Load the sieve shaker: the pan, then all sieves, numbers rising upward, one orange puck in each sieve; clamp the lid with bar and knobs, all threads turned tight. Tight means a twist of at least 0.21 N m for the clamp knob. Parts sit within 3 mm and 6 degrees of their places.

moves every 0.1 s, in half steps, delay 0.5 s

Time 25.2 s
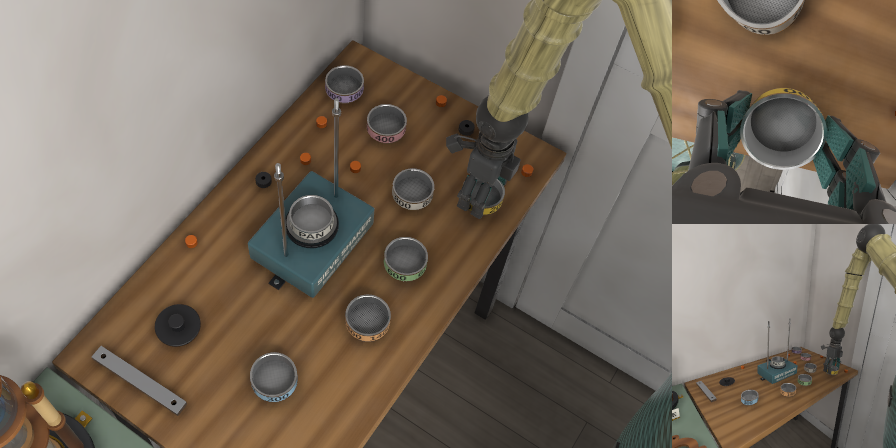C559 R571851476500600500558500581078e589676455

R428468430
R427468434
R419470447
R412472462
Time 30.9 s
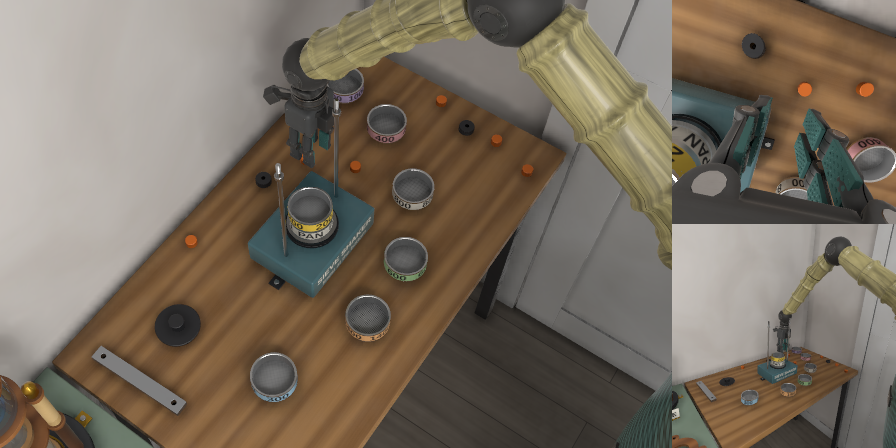C559 R498841498499600500558500581039e561693448

hold
hold
hold
R500524500
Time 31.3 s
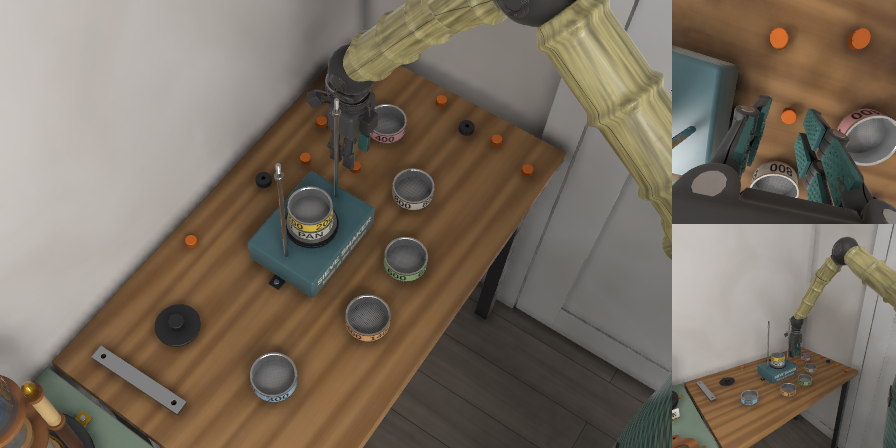C559 R512848501499600500558501581039e566693453

R501548501500500500496
R504550502
R501534501
R500516497
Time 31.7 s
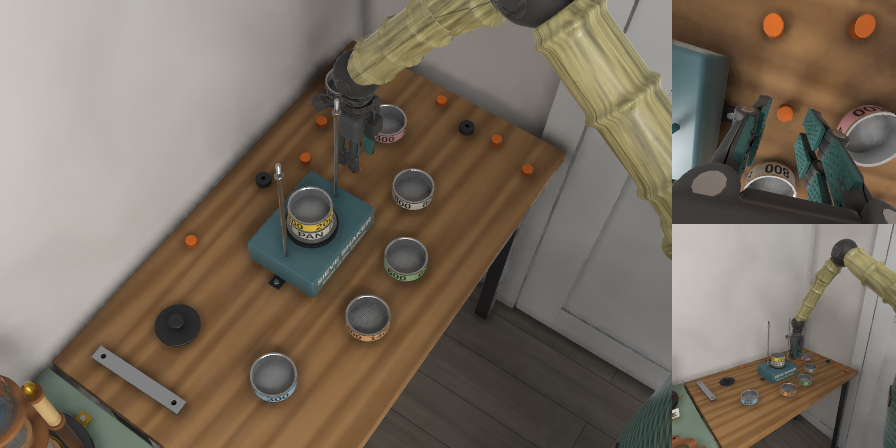C559 R514850501500600500558500581039e565694454

hold
hold
R500500500500500500477
hold
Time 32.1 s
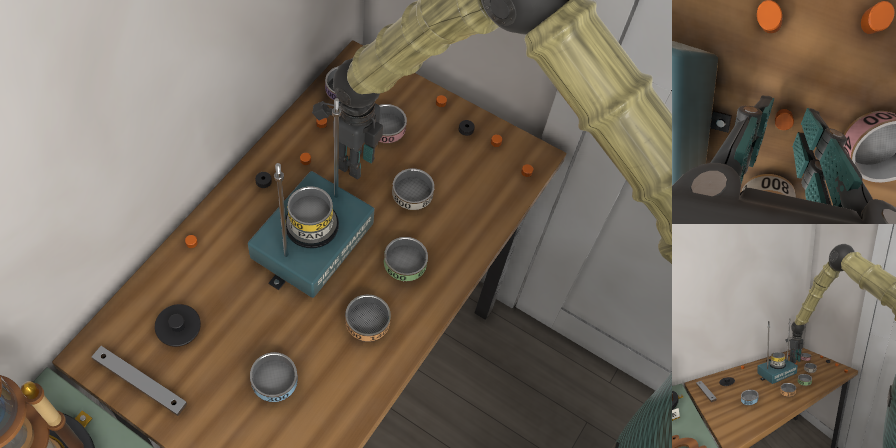C559 R515859502500600500559500581035e563701456

hold
hold
R500496500
R496484498500500500492
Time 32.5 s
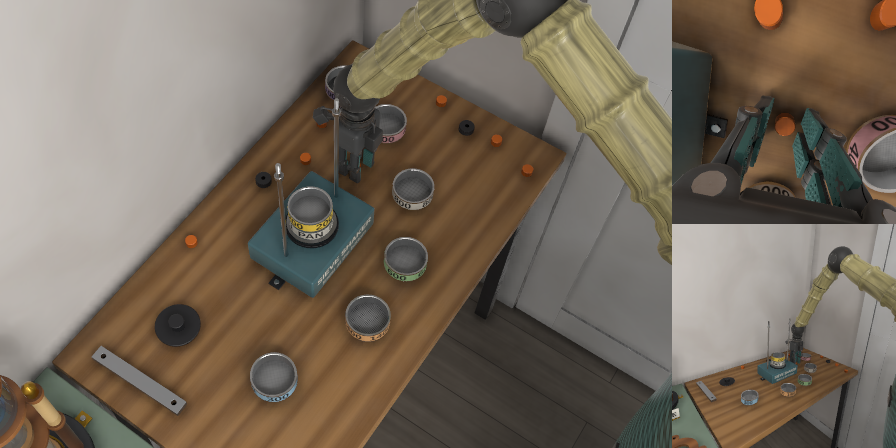C559 R515860501500600500559500581034e563701457

R487470498
R468454498
R446444496
R428440491
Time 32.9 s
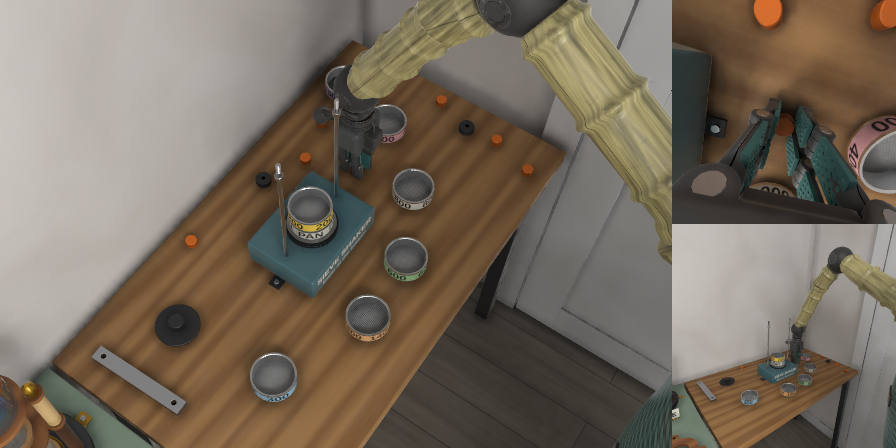C559 R514860501500600500559500581018e563701457

R415438486
R411440479
R412444471
R418450457
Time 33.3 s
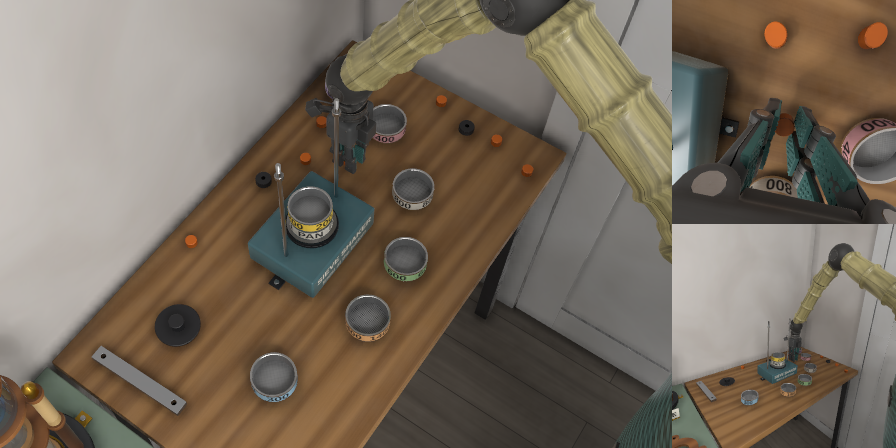C559 R508851501500600500558500581018e562697453

R425454444
R440460436
R457464434
R483472436
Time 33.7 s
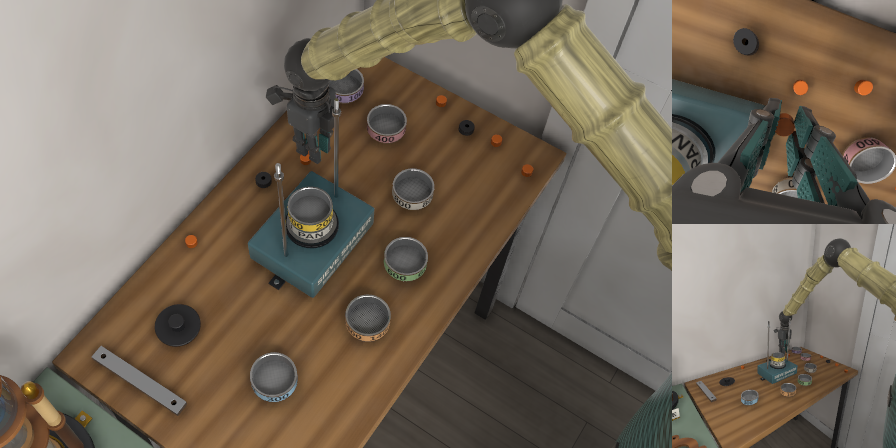C559 R489838497500600500558500581018e556695444

R509476437
R537480432
R557482427
R564490434
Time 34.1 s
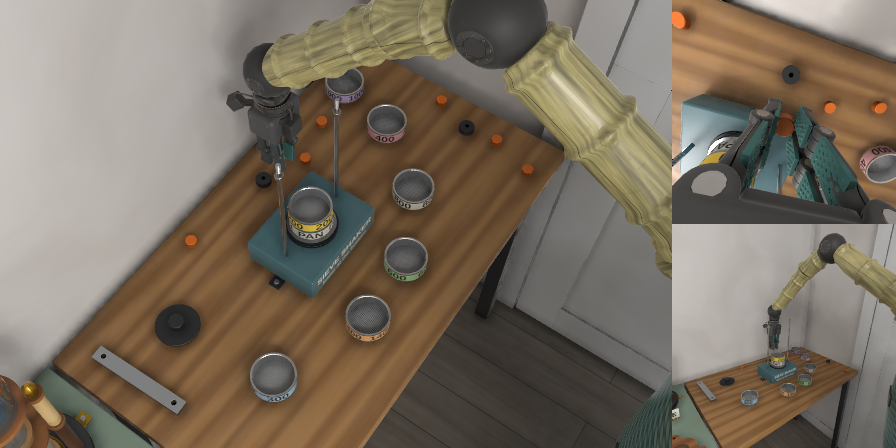C559 R476830484500600500559500581018e550692434

R558498448
R542508466
R525516479
R512528489
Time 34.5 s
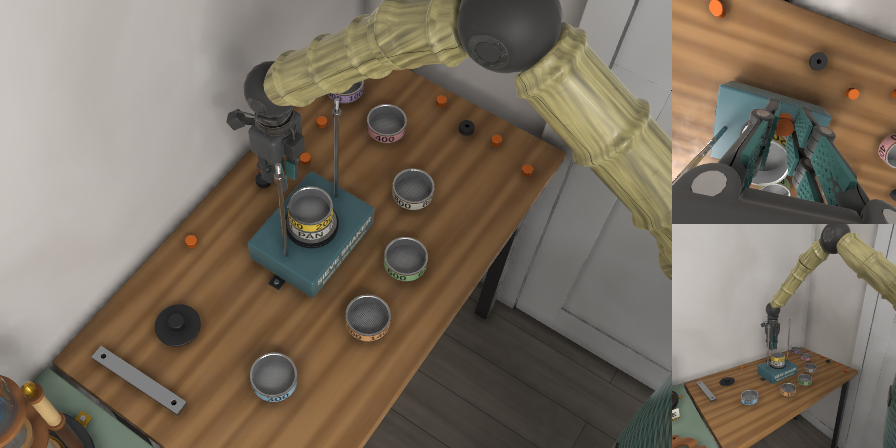C559 R483826469500600500558500581018e554681425

R503536497
R500538500
R500532500
R500516500
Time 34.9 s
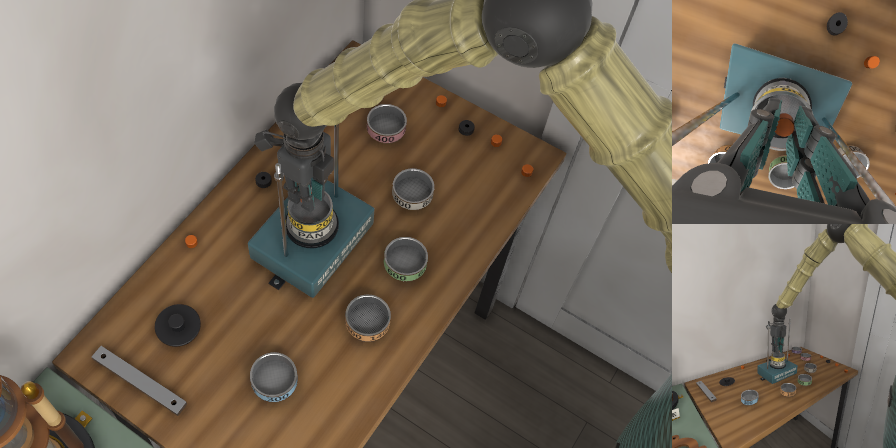C559 R492826461500600500558500581018e557675422

hold
R500500500
hold
hold
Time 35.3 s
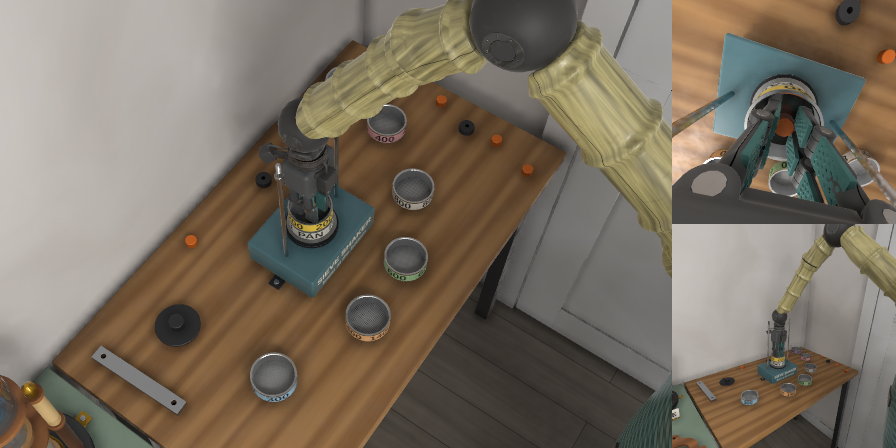C559 R493834461500600500558500581018e554680423

hold
R499500499500500500510
R499500499500500500506
hold
hold
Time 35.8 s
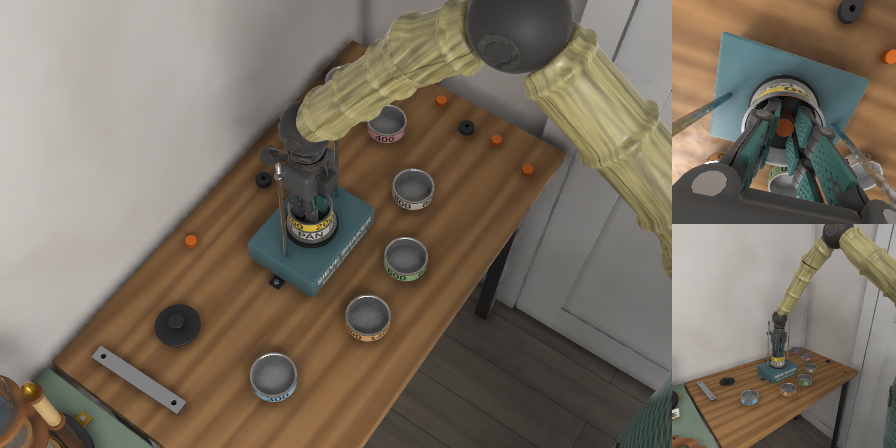C559 R493835461500600500558500581018e554680424

hold
hold
R501490499
R501472499
R503462497
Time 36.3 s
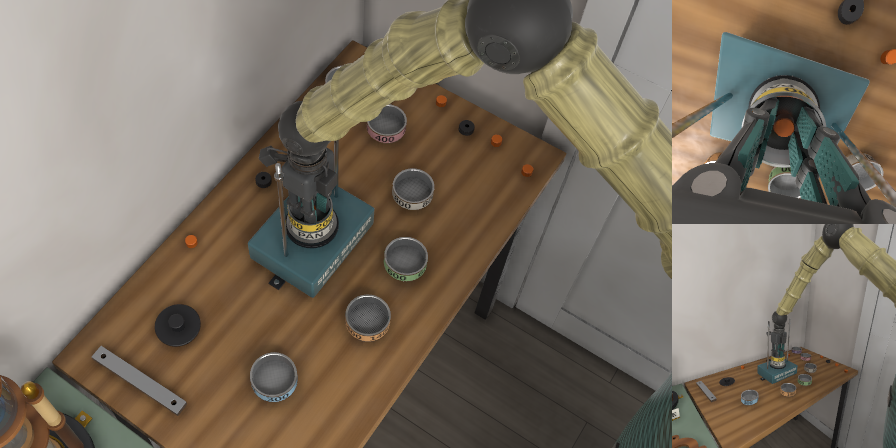C559 R492835460500600500558500581024e553680424

R509462495
R520470484
R541482467
R551490452
R551498441
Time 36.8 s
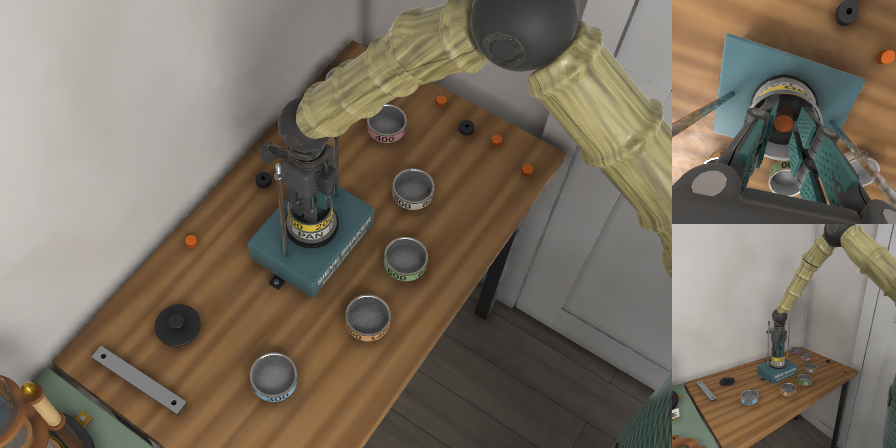C559 R493830460500600500558500581024e556677422

R534506434
R510514432
R484520427500500500523
R466526417
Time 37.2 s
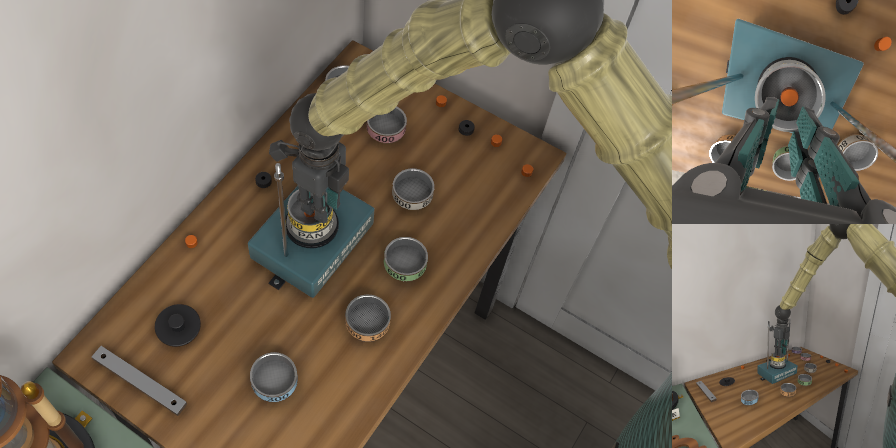C559 R500826454500600500558500581024e561670418

R456530410500500500540
R450532407500500500540
R449534408500500500534
R449534411
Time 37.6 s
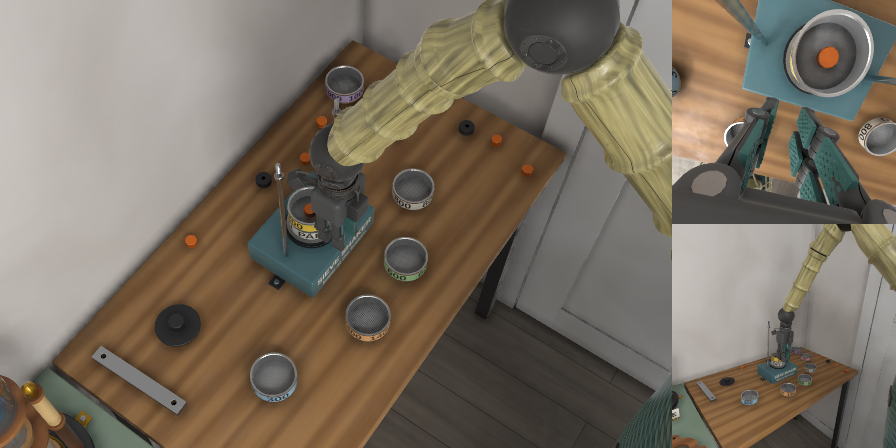C559 R503829439500600500558500581025e559668410

R449536411
R447536409499500501500
R449538414
R453540421
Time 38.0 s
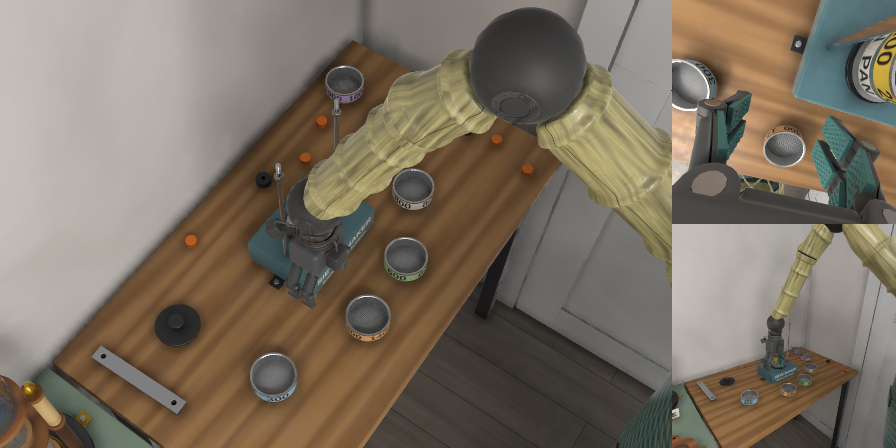C559 R493836420500600501558499581095e549673396

R465538437
R476534457
R486522477
R496510493
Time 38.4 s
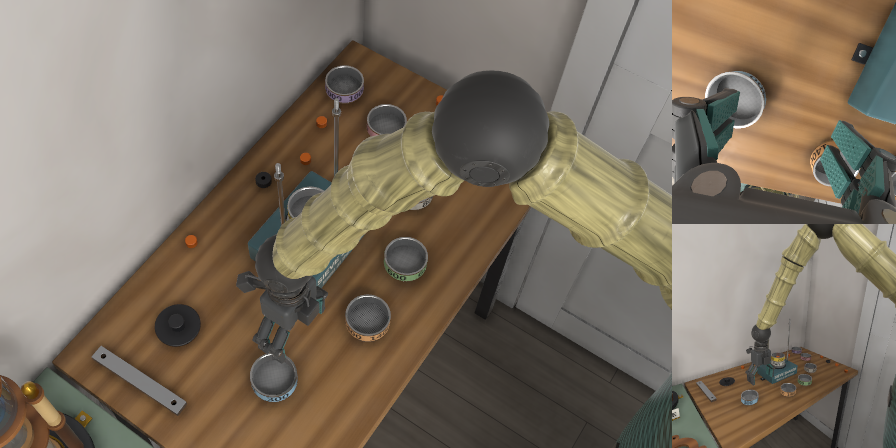C559 R484842403500600500559499581098e541679386

hold
hold
R500498500
hold
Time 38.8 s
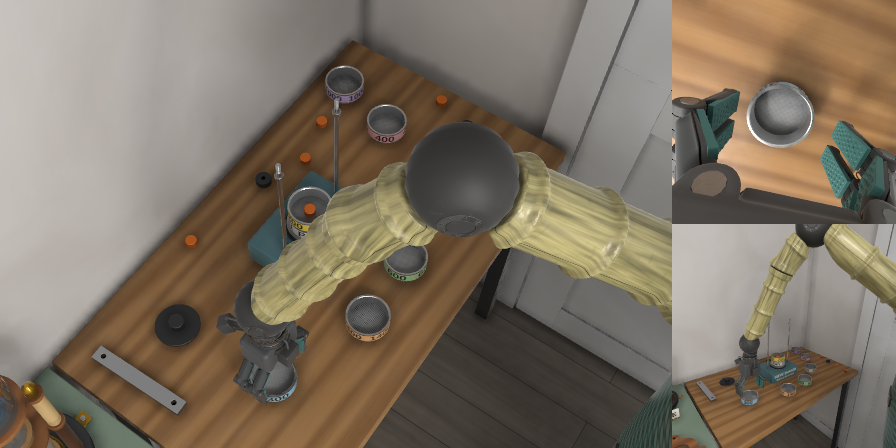C559 R477851390500600500559500581098e534688376

R500502500
R500518500
R500534500500500500497
R500536500
R501528501
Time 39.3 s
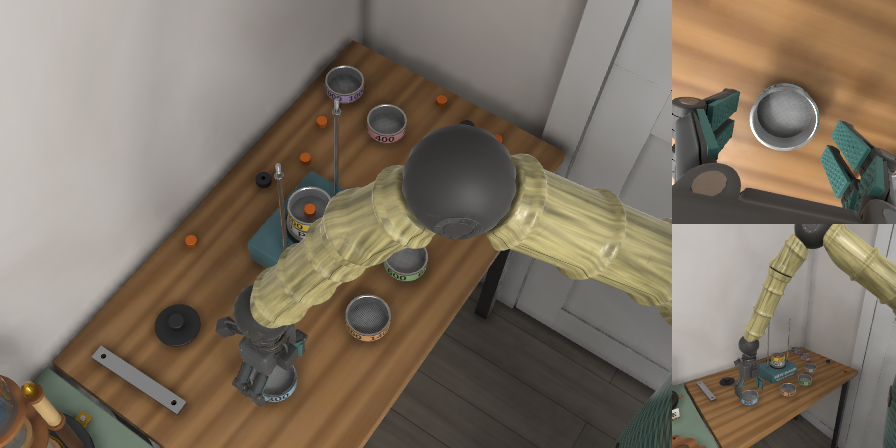C559 R477851390500600500559500581098e534688376

R500514500
hold
hold
R501500499500500500473
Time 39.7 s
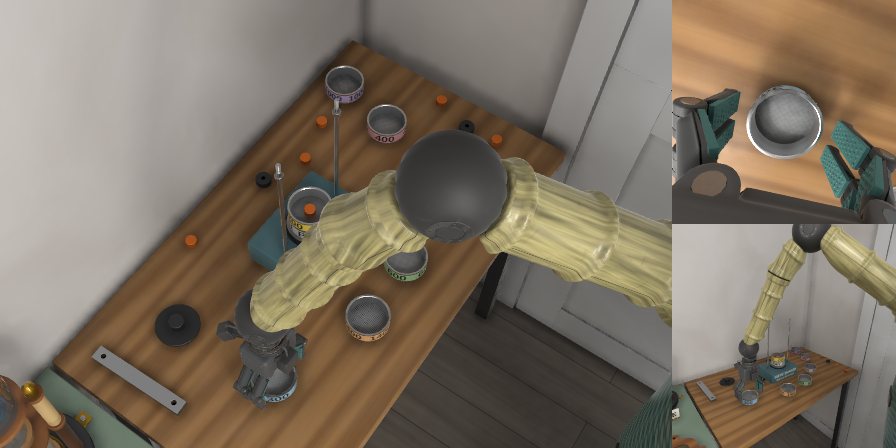C559 R476857390500600500559500581095e531693377

hold
hold
hold
R500498500
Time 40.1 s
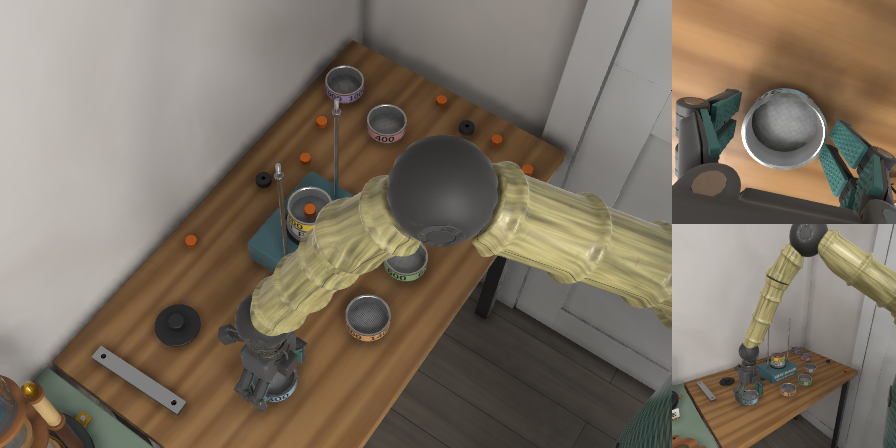C559 R476859390500600500559500581095e530694377

R503486503
R508474509
R523462522
R539456538
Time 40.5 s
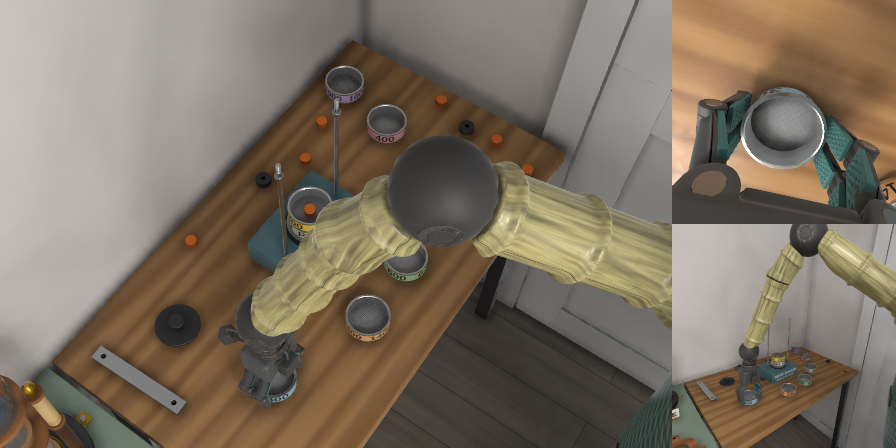C559 R477859390500600500559500581078e530694377

R554454554
R563454561
R562456560
R559460557
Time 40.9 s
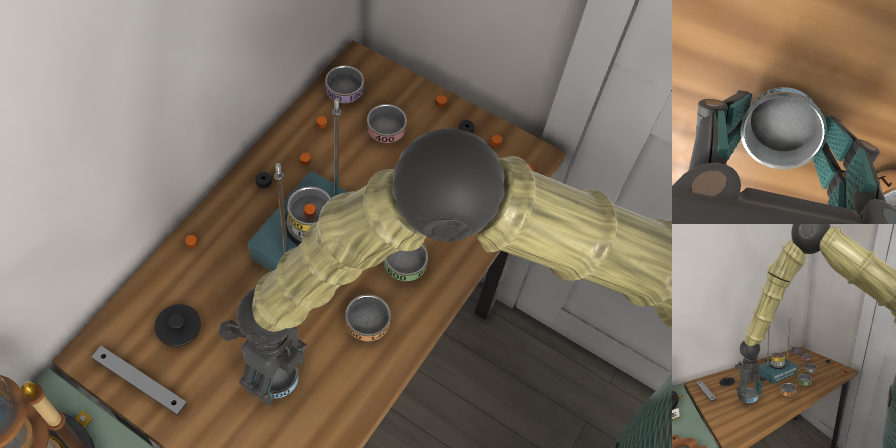C559 R479854392500600500559500581078e533690378

R561462561
R563460567
R566458573
R562458577
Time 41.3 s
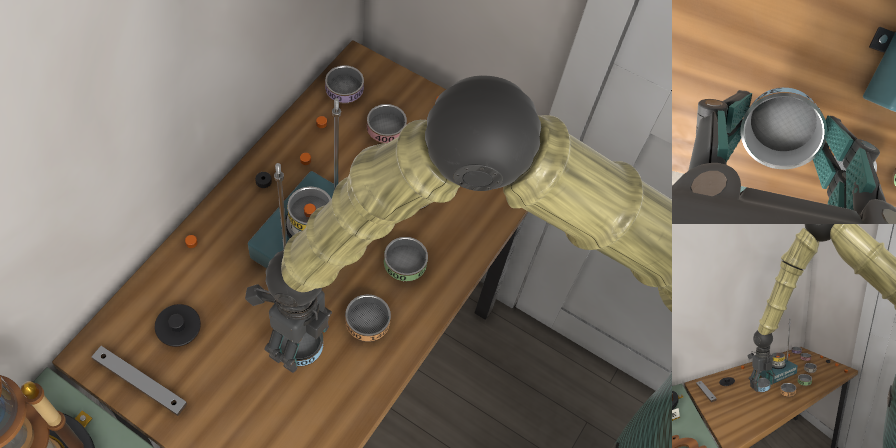C559 R491844405499600500558501581078e542679388

R549458581
R533460584
R512466582
R489470582
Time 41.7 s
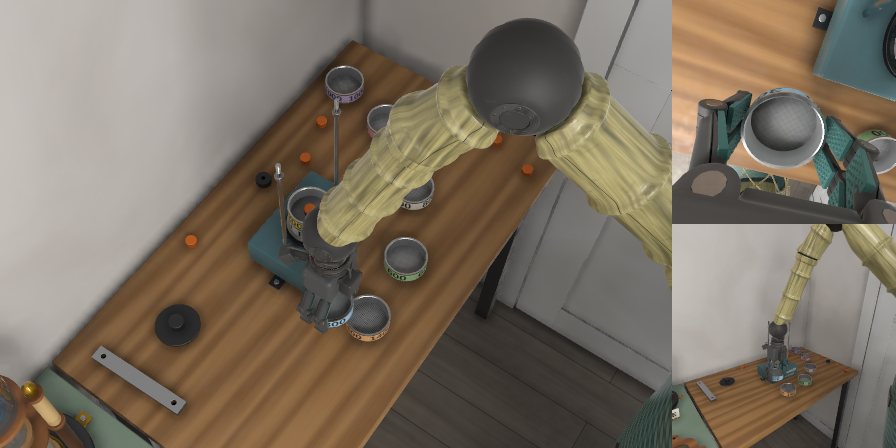C559 R505836419499600500558501581078e553669399

R464476581
R444482578
R434488570
R435492559
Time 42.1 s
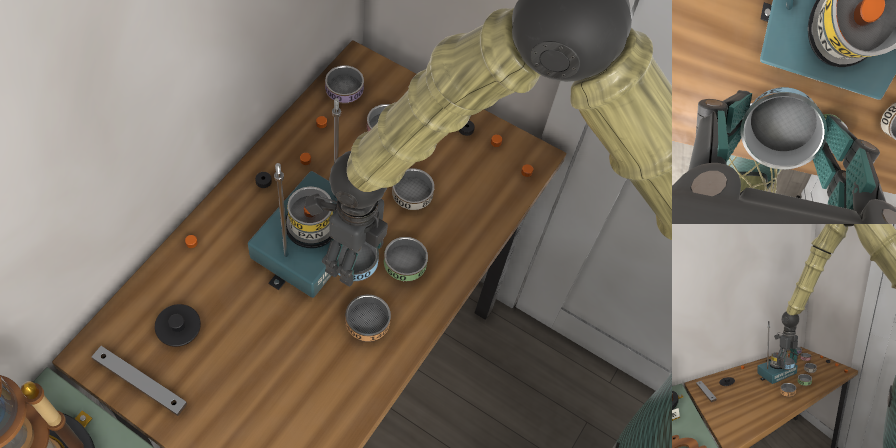C559 R512827437499600499558501581078e564664410

R448498544
R462500527
R480500511
R493498501
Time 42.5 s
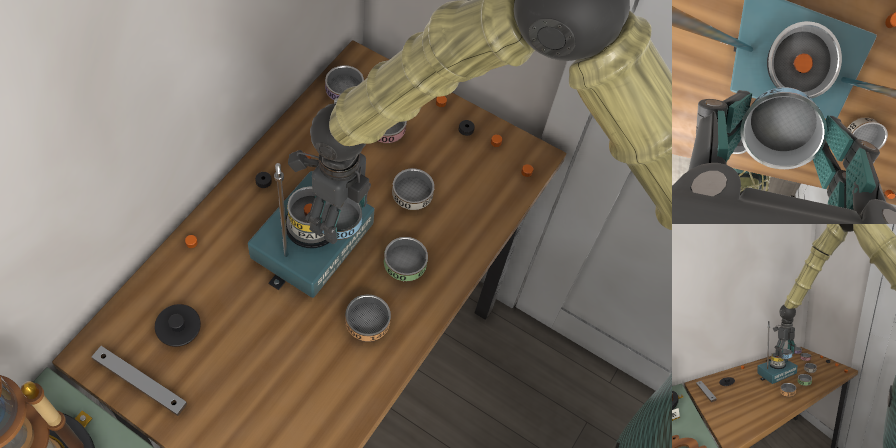C559 R501823454500600500558500581078e563668418

hold
R501500499
hold
hold
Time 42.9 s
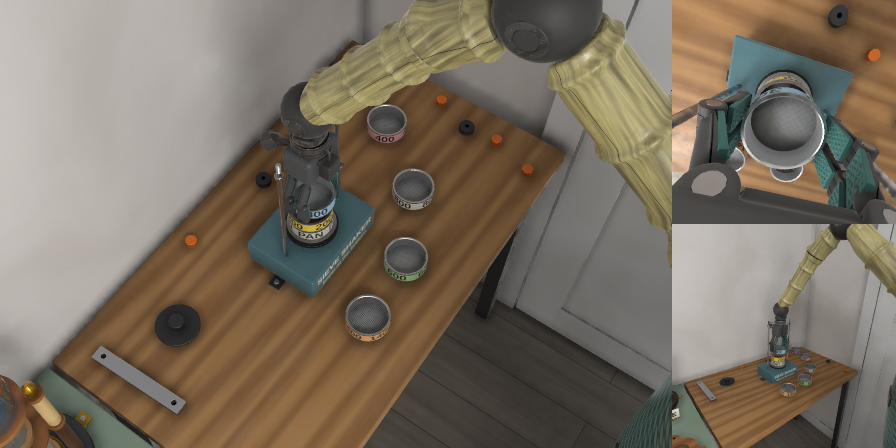C559 R493824461500600500558500581078e559673421

R500508500
R500518500
R499522499
R499516499
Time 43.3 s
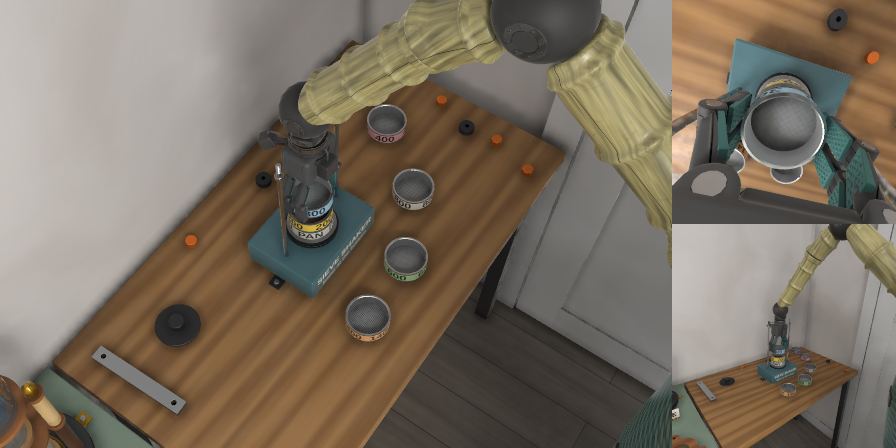C559 R493824461500600500558500581078e559673421

R500510500
R501506499
hold
hold
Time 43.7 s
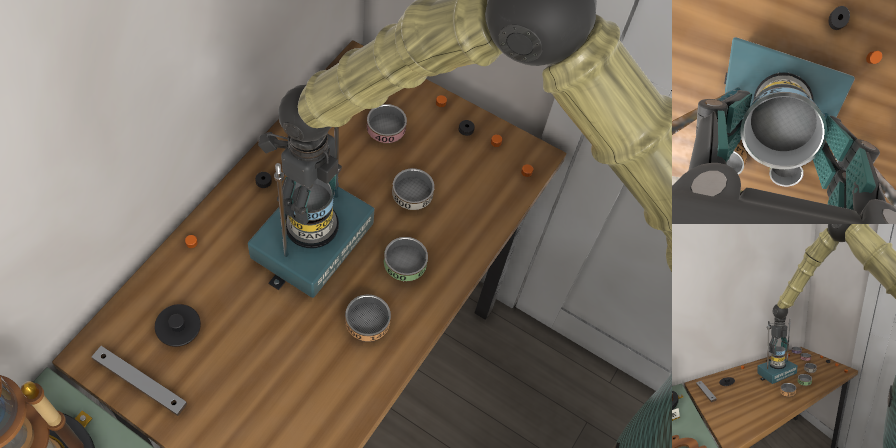C559 R493827461500600500558500581078e557675422

hold
R500500500500500500511
hold
hold
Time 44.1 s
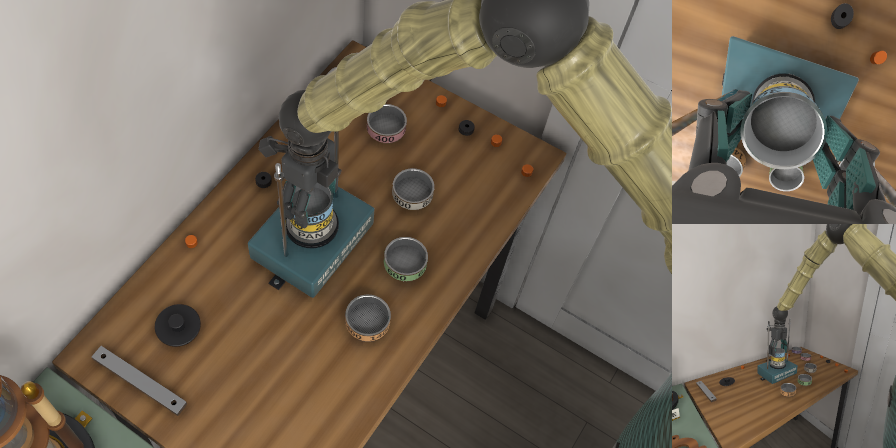C559 R493829461500600500558500581078e557676422

hold
R501492499
R500476497
R496466501
R488468508
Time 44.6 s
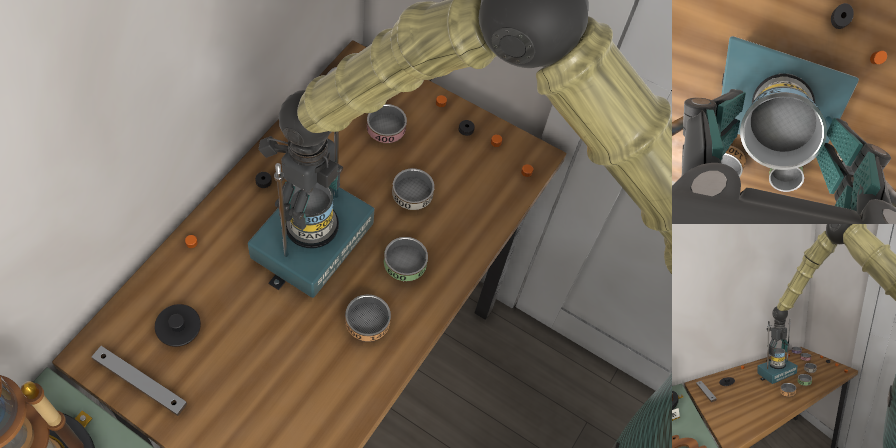C559 R493829461500600500558500581089e557676422

R471478522500500500491
R449488540
R431494552499500499469
R421496559
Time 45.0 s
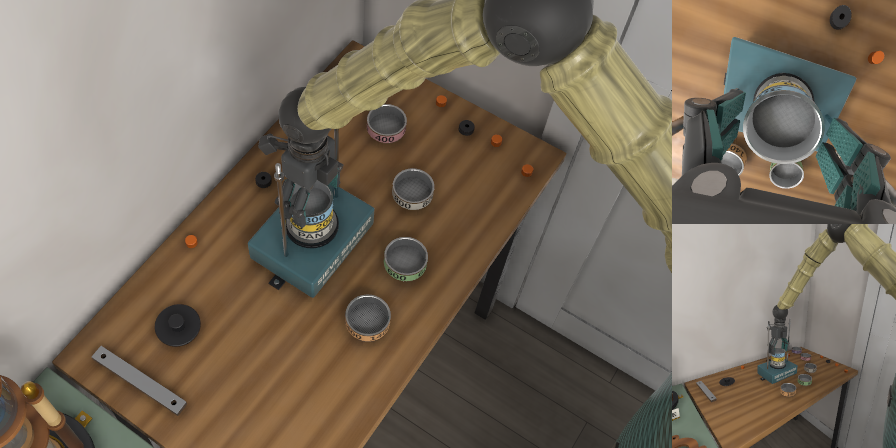C559 R492825461500600500558500581089e558674421

R416498560501500501473
R416498560501500501500
R425498552501500501492
R441500539
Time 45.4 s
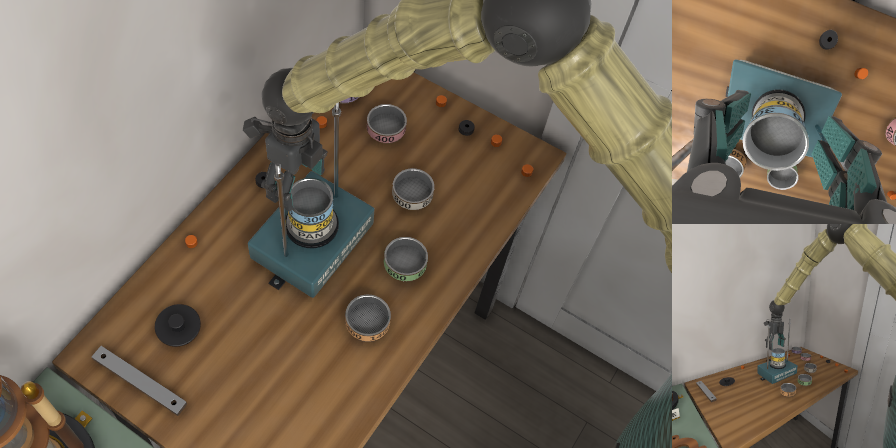C559 R482821468500600500558500581068e555679424

R464500526
R490502515
R515512516
R535526525
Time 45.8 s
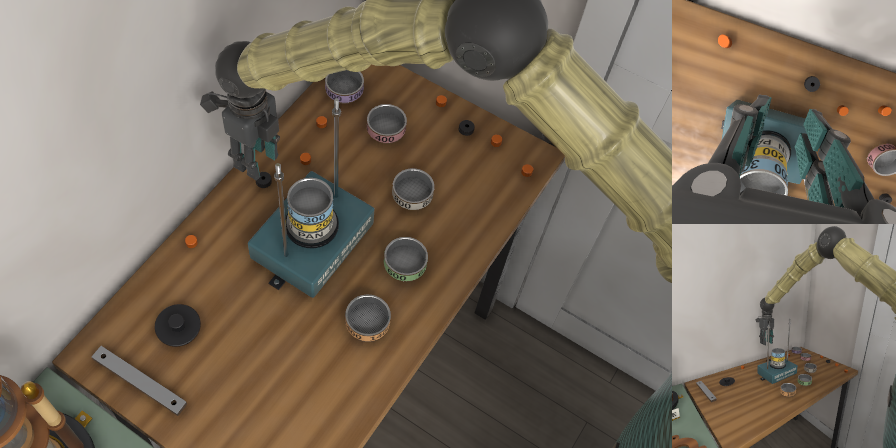C559 R465821481500600499559500581038e547692430

R553540538
R564552547
R571558551
R574562552
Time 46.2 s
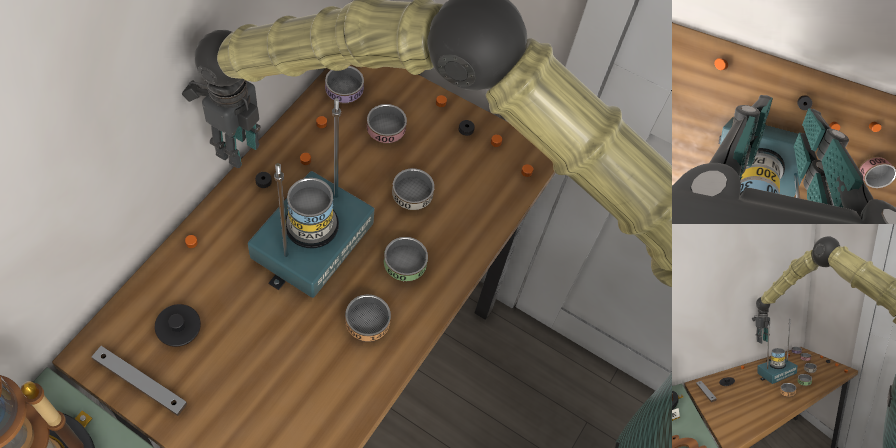C559 R462822486500600500559500581038e546697432

R571562549
R564560544
R550554533
R531544518
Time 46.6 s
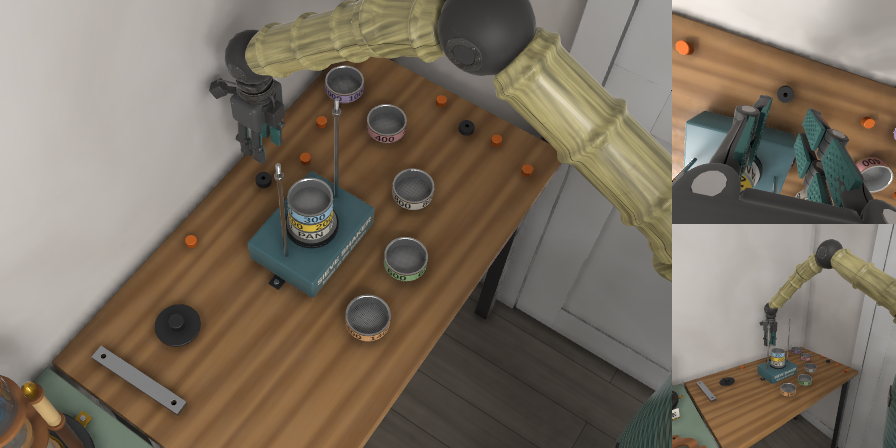C559 R474833496500600500559500581038e550699441

R514528509
R504510502
hold
hold
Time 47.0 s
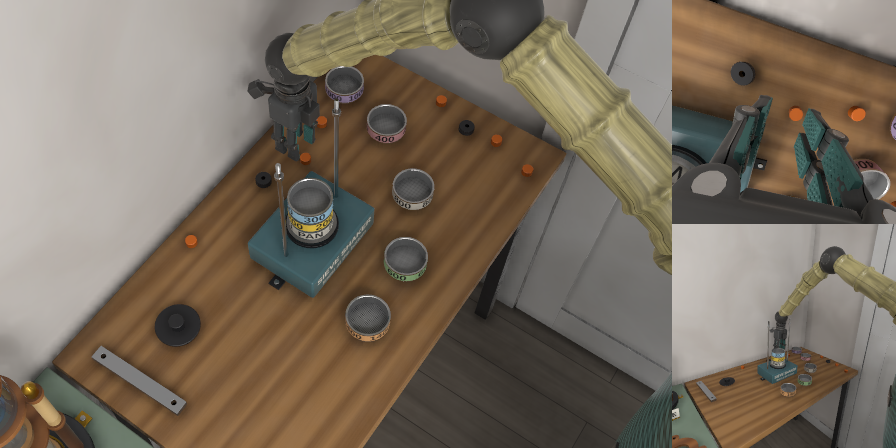C559 R487845504500600500559500581038e554703448

R499500499
hold
R499500499
hold
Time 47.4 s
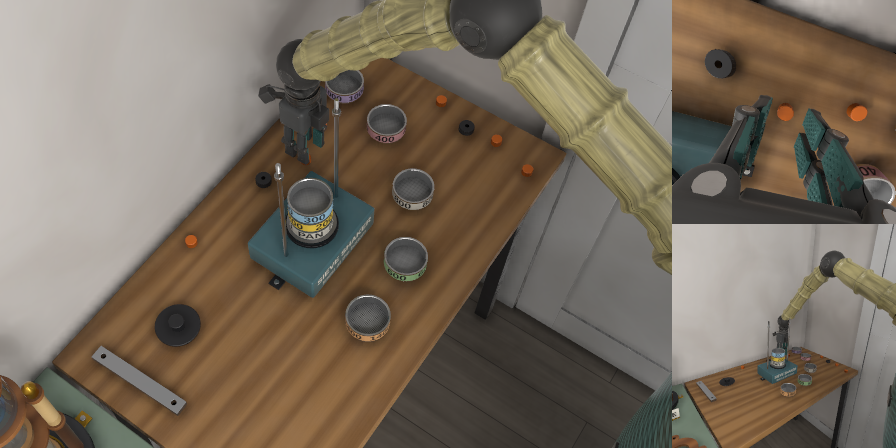C559 R490850506500600500559500581038e554706452

hold
R501524501
R500548503500500500497
R500552503
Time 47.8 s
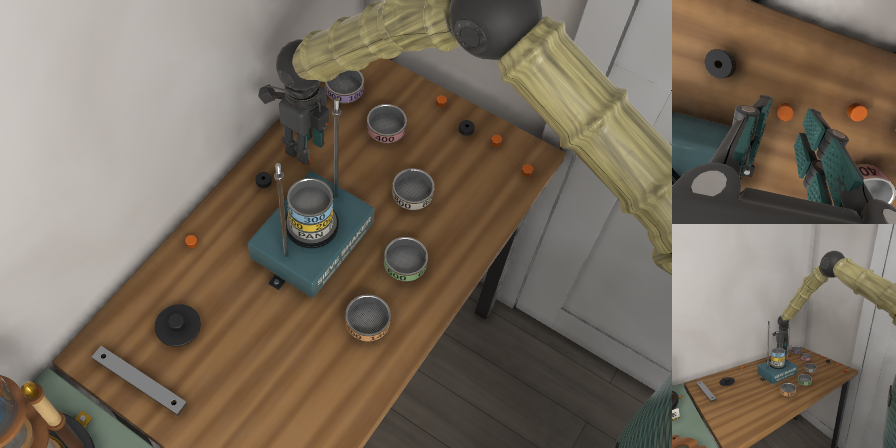C559 R490850506500600500559500581038e554706452

R501536501
R503516497
hold
hold
R500498500500500500477
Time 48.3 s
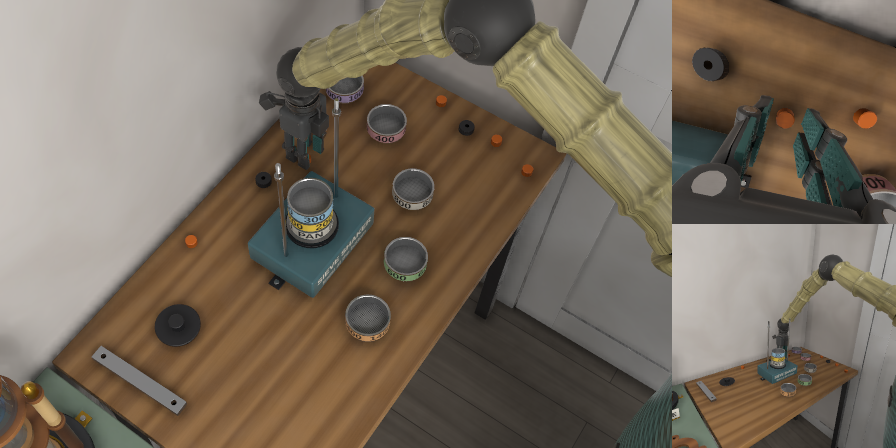C559 R489858507500600500559500581035e552712453

hold
R500498500
hold
R500498500
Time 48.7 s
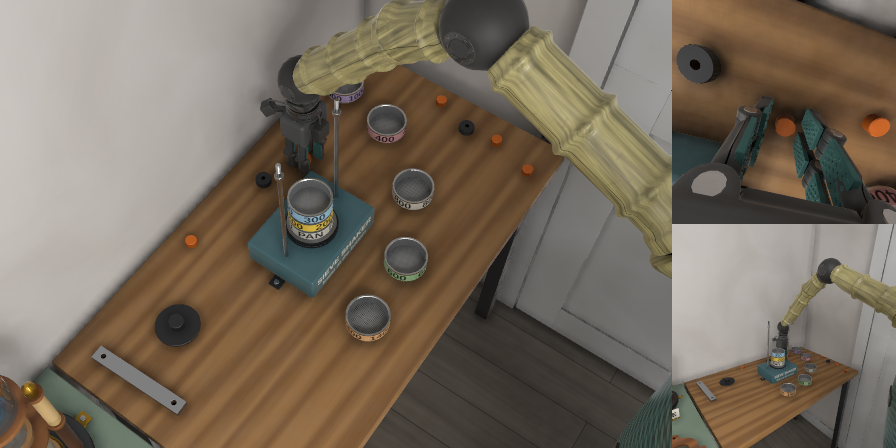C559 R490860507500600500559500581035e552714454

R497484497500500500492
R495466491
R482446478
R470432462
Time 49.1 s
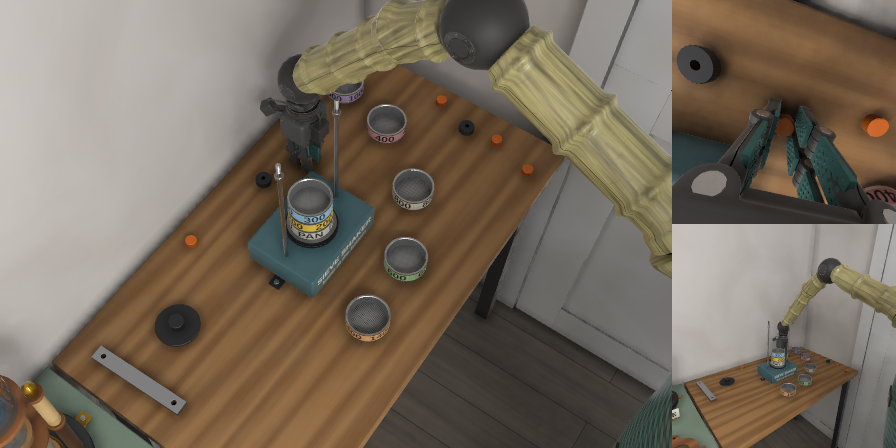C559 R490860507500600500559500581018e552714454

R460424449
R455420444
R458420438
R467426433
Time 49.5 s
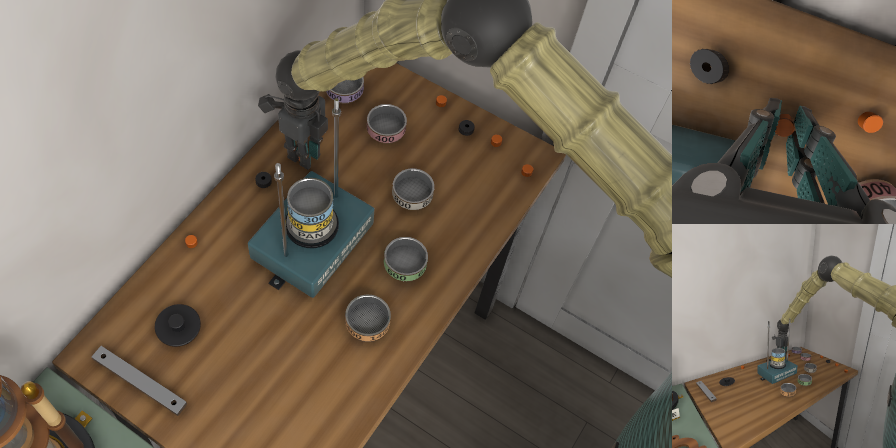C559 R488854505499600500559501581018e553709452

R475430430
R485434432
R500448439
R514462445
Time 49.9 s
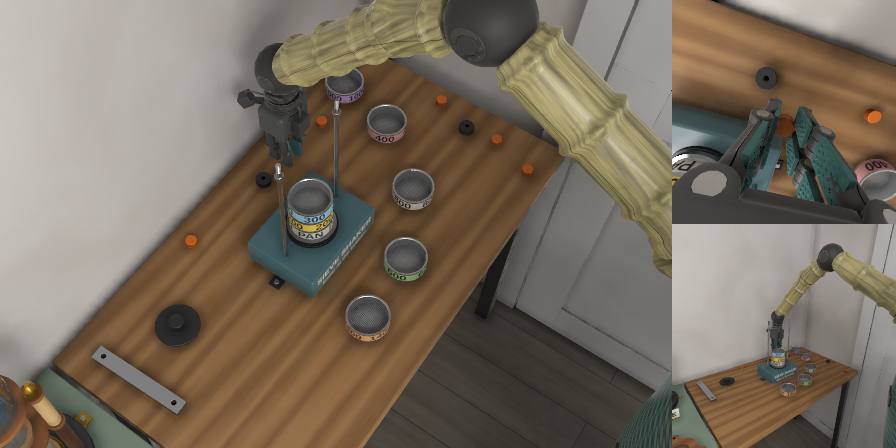C559 R479837493499600500559500581018e551698441

R537472443
R556476436
R564484437
R557492446
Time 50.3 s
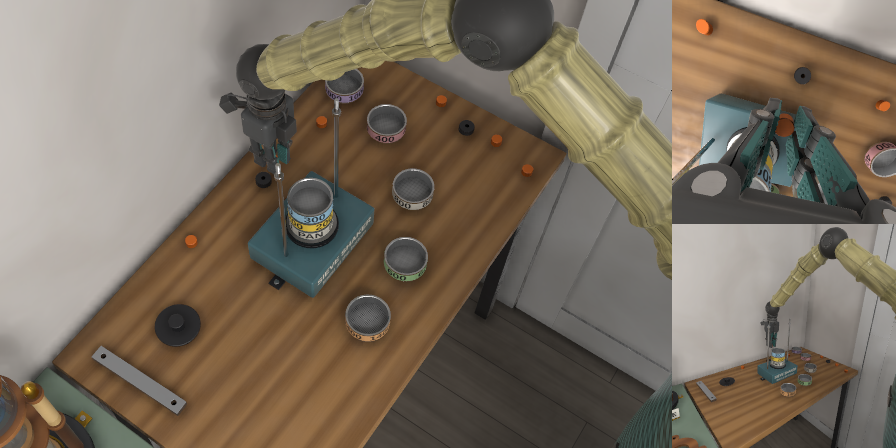C559 R476824479499600500559500581018e552686430

R541506464
R523518481
R510528490
R502534496
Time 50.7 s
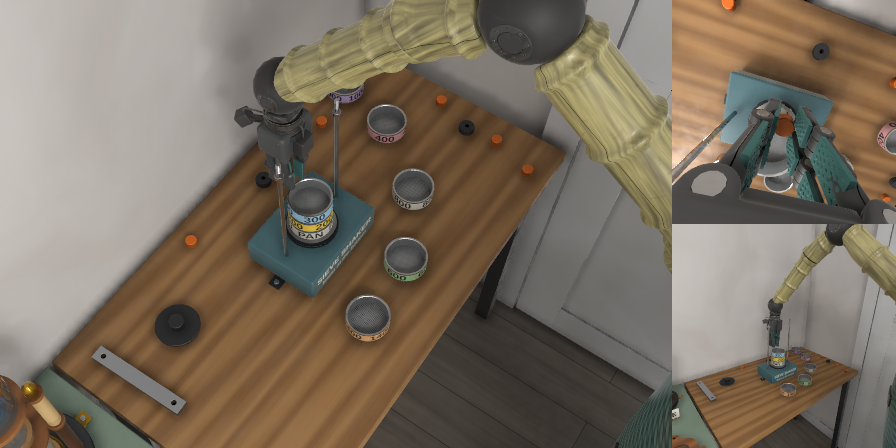C559 R487819466499600500558500581018e558674422

R499536499
R500532500
R500518500
hold
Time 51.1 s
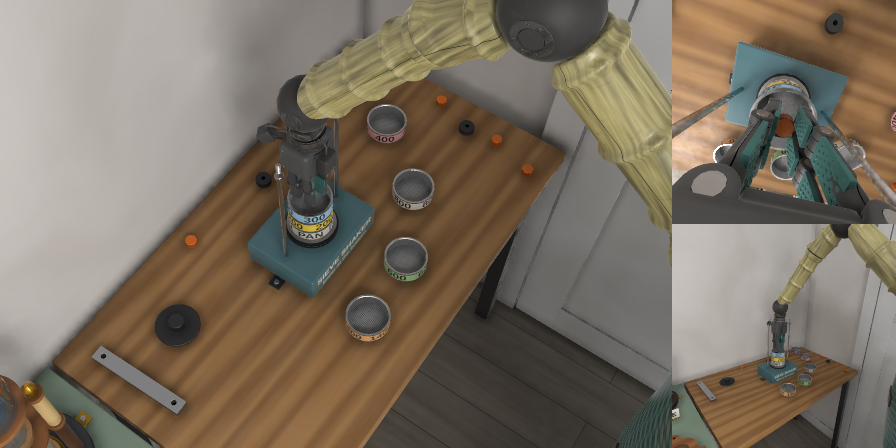C559 R493822461500600500558500581018e560672420

hold
R500502500500500500510
R500502500500500500506
hold
